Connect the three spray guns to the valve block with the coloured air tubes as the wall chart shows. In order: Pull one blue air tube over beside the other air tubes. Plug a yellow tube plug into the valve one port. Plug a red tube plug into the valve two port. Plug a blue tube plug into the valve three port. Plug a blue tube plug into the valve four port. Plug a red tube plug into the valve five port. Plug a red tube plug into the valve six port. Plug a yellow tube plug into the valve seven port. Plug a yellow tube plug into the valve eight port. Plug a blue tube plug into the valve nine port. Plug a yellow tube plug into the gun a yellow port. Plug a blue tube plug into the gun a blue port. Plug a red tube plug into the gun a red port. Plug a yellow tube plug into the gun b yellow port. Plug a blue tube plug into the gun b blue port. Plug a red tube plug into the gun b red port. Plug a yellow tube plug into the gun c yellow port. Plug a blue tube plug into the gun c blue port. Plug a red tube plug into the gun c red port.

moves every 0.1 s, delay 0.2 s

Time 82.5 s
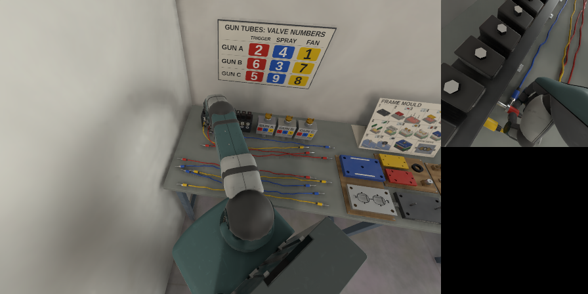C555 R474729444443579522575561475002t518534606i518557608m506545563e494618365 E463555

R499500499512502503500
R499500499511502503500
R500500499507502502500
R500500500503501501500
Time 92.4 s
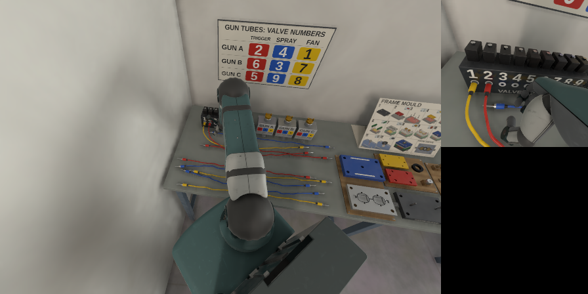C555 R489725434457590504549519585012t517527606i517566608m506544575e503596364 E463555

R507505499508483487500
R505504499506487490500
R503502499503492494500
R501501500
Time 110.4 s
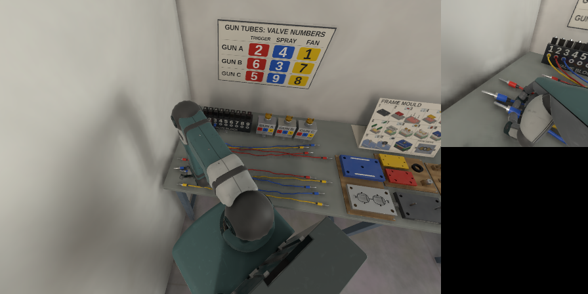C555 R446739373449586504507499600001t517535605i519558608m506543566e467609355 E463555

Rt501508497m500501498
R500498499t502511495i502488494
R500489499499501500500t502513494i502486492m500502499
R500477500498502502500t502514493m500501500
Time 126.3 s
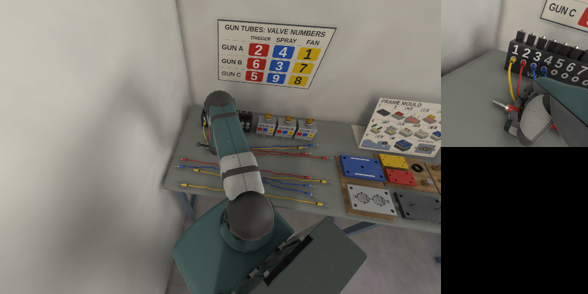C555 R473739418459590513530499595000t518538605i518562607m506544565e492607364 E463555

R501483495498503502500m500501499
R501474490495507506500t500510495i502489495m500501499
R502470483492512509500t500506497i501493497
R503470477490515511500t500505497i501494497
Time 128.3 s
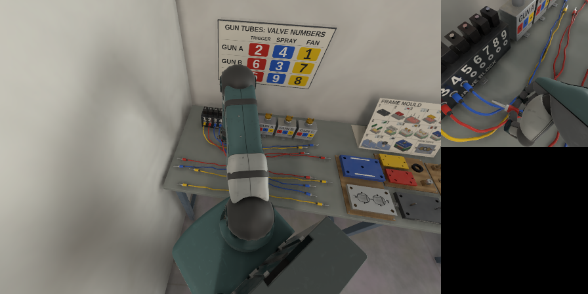C555 R496719420441569542576565499001t518537606i519561608m506545563e506584360 E463555

R502520533496511503500
R496520523498506502500i501487493
R495515514499503501500
R497507507t501511494i502489495
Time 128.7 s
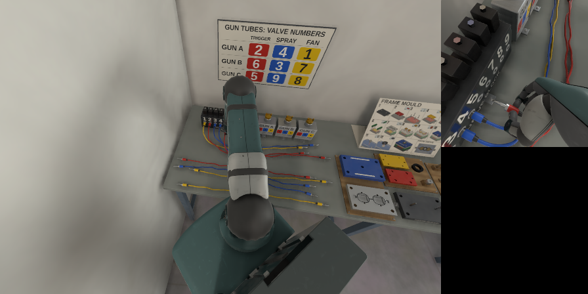C555 R499726433445569547571568481001t518538606i518561607m506545563e507596364 E463555

Rt500507496i501493496
Rt500505497i501495497
hold
R500500500501500500500
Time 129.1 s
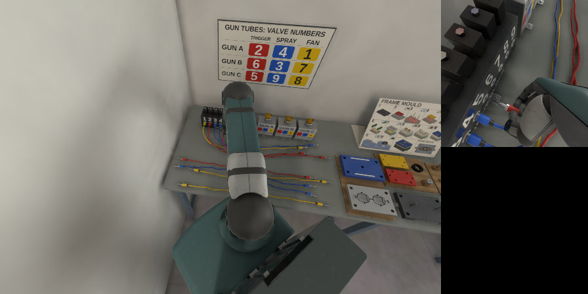C555 R498728436446569547570568481001t518537606i518561608m506545563e506599365 E463555

R501499502503498499500
R501499504505496499500
R501498506506496499500
R501499507505497499500
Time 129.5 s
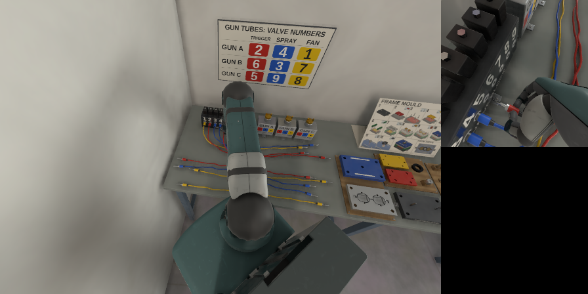C555 R498728436445568548571569485001t518537606i518561607m506545563e507599365 E463555

R502499508
R502500509
hold
hold
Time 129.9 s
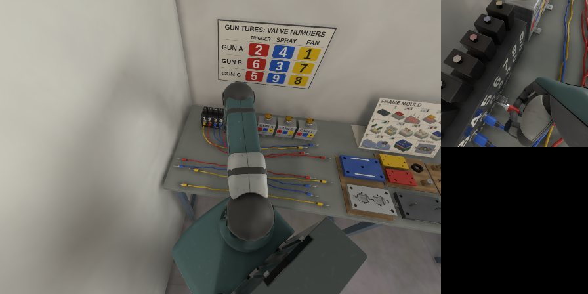C555 R498727440444566550572568490001t518537606i518561607m506545563e507600365 E463555

hold
Rt501506497i501494497
R500499501t501509495i501492496
R500499505i502491496
R501499509
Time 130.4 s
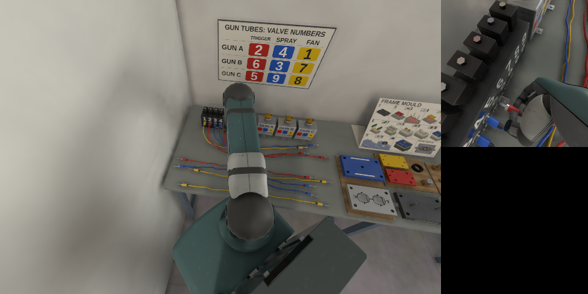C555 R499727440444566550572568490001t518537606i518561607m506545563e507600365 E463555

R502500511
R502499511t502511494i502489494
R501499509t503513493i502487493
Rt504515491i503485491
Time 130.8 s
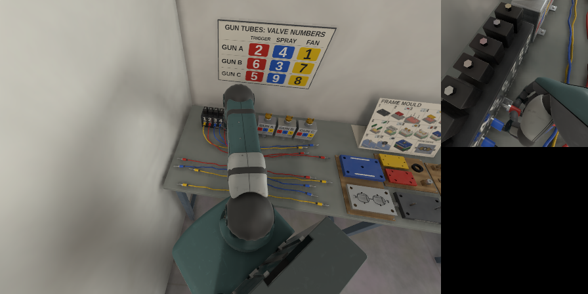C555 R499727444444566550572568490000t517538605i518561608m506545563e507602366 E463555

Rt504517489i504483490
Rt504519488i504481489
Rt503515491i503485492
R500500500t501505497i501494497
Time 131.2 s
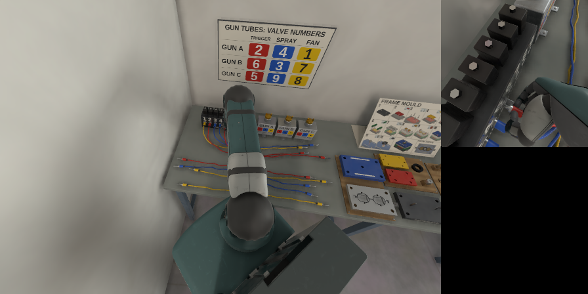C555 R499727445444566550572568490000t517538605i518561608m506545563e508603366 E463555

R500500499t500499500i500501500
Rt500498500
R500500498i500501500
R499501494
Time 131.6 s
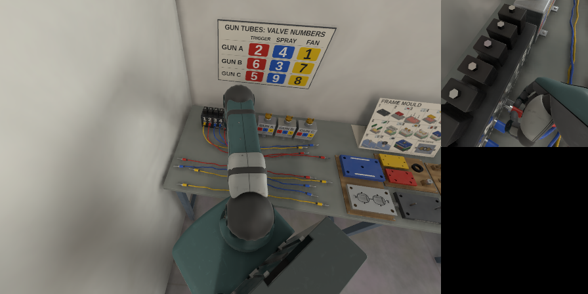C555 R499727444444566550572568490002t517537606i518562608m506545563e507603365 E463555

R497502490500501501500
R496502487
R497502487499501501500
R498501492
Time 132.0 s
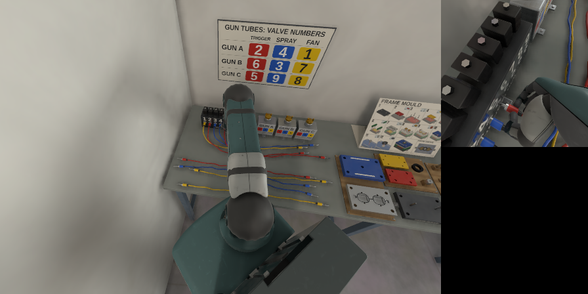C555 R498728441444566551572569489003t517536606i518563608m506545563e507601365 E463555

R499500497t500498500i500499500m500499503
R500500499500500500500t500497501m500498507
Rt501503501i501495500m500499511
hold
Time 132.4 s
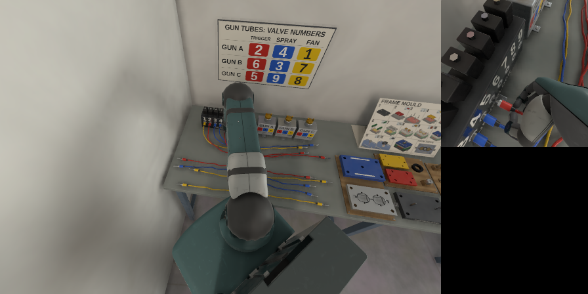C555 R498728438444566551571569488003t517535606i518562608m506544566e507600365 E463555

Ri501495500
Ri499500500
Rt500500498i500497498
Rt501507494i502490494m500500497
Rt502513491i503484491
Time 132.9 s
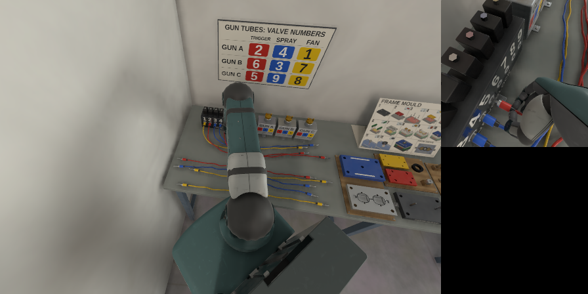C555 R498728438444566551571569488000t518538607i518559608m506544574e507600365 E463555

Rt502515491i503484490m500500497
Rm500500497
Rm500500497
R500499502m500500497
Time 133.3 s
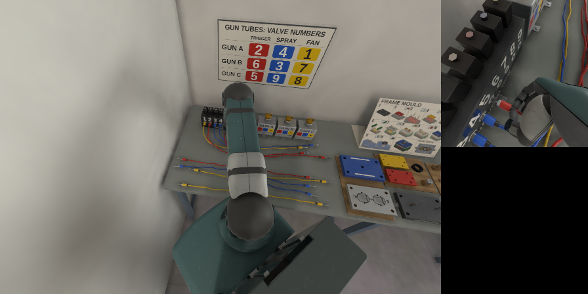C555 R498728438444566551571569488000t518539605i519555607m506544571e507600365 E463555

R499498507i503485491m500500497
R499496513
R500496515m500500497
R501496517
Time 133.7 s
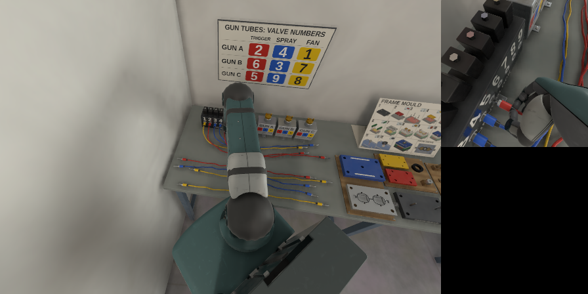C555 R498728440444566550571569488000t518539605i519556607m506544567e507601365 E463555

R501496520m500500497
R501496522
hold
R500495513
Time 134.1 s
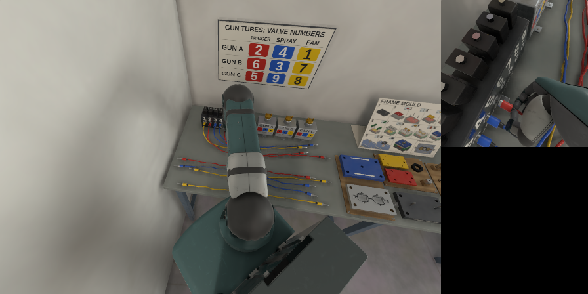C555 R498728443445567550571569487000t517539604i519556607m506544564e507603366 E463555

hold
hold
R500495514
hold
R500496511
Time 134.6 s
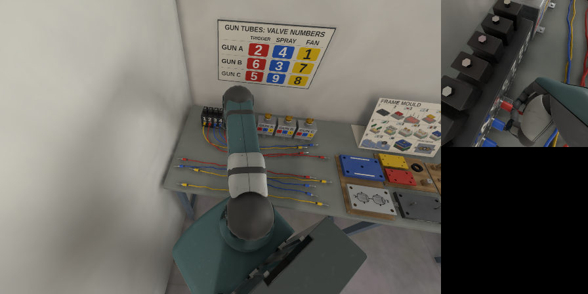C555 R498728444445567550571569487000t517539604i519556607m506544563e507603366 E463555

R500497506
R501499501
R501500498
R500500497
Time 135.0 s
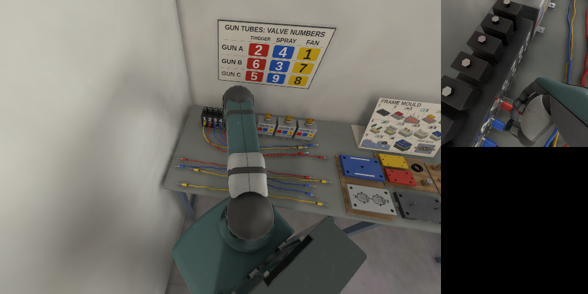C555 R498728443445566551571569488000t517539605i519556607m506544563e507603366 E463555

hold
hold
R500500499t502515491m500501500
R500500500t501509495i502490494m500500502
Rt501498500i500501499m500500506
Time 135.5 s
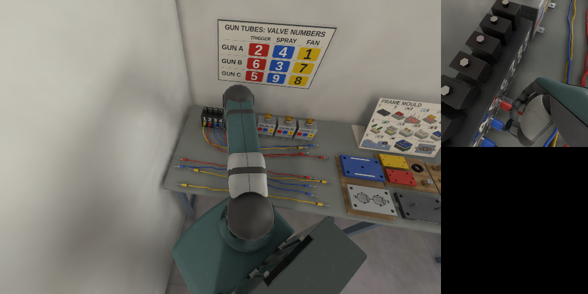C555 R498728442445566551572569488000t517539605i519556607m506544563e507602365 E463555

R501498499t500490502i499509501m500501508
R505492494t500489502i499510500m500500509
R509485487501499499500t500490502i499509500
R508476477504493497500t500496500i500504500
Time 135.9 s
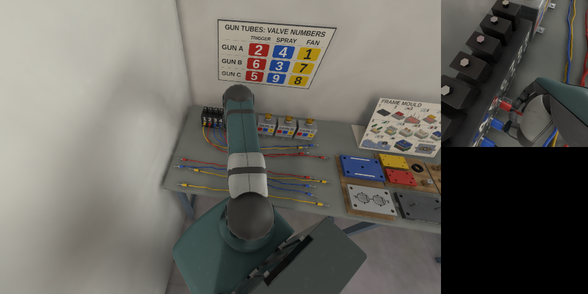C555 R499727441445566551572569488007t518531607i518563608m507544571e508601365 E463555

R502472470506486494500i500501500
R488479468508480492500t500501499
R476490470508476491500
R469498473508474491500
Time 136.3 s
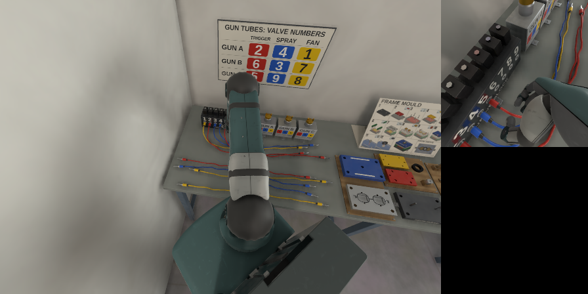C555 R499717430441566546577564507013t518527607i518567607m506544574e508587362 E463555

R466501474509474490500i500499500
R466502474509475490500
R465502474509475490500
R465502475510475490500
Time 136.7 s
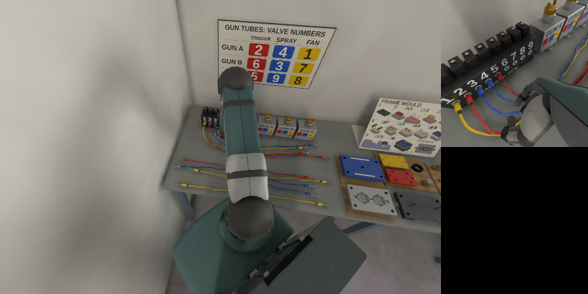C555 R487717418436570531576549543012t518528606i518566607m506544574e502584360 E463555

R465502475510475490500
R466502474510475489500
R466502474511475489500
R465502475511476490500
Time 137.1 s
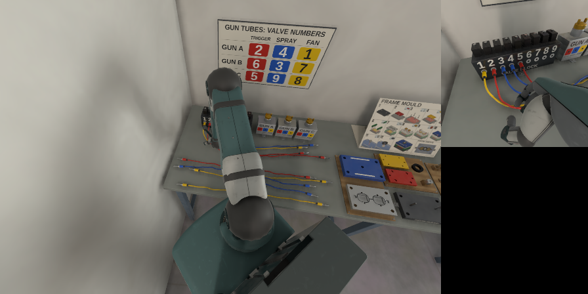C555 R473718407439577519560530574012t518528606i518566607m507544574e493584359 E463555

R464504475511476490500
R464511474511477490500
R466517474510479492500
R472517479507484494500
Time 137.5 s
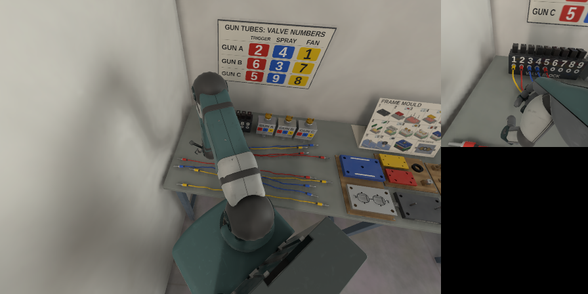C555 R460721397446583511533509594012t518528606i518566607m507544574e483588357 E463555

R480513486504490497500
R490507493502495499500
R496503497
hold
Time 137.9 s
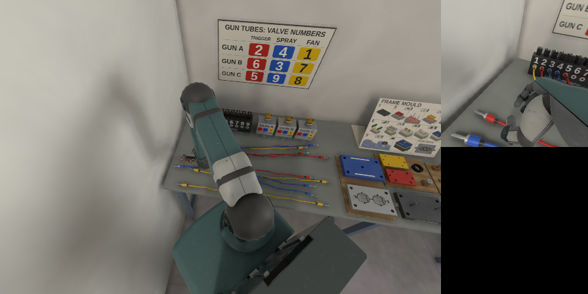C555 R452726390449586509518500598012t518528606i518566607m507544574e476595357 E463555

hold
R494504501500498499500t500502500
R489507502500496498500i500498499m500500499
R486510503500496498500t500502500i500497500m500499500
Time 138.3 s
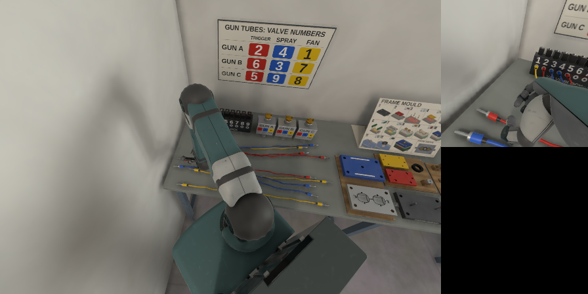C555 R450727390450586509516500599011t518528606i518566607m507544574e475595357 E463555

R485510503499496498500t500502499i500498499m500500499
R484510502499495498500t500501500i500499501m500500501
R485510503500495498500t500502499i500498499m499500500
R488513502500496498500t500499501i500501501m500500501
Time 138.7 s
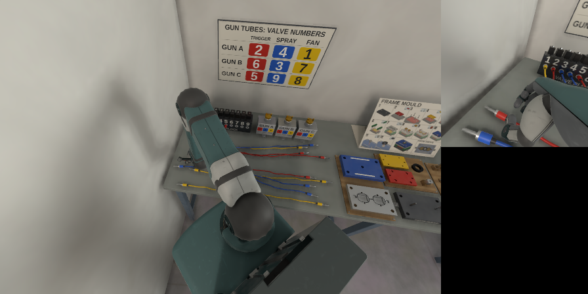C555 R444731391452588505510500600008t518531606i518564607m507544574e472599356 E463555

R492515501t500502499i500497499m500500499
R496515501500499500500t500499501i500500501m500500501
R499514500
R500508500m500500501
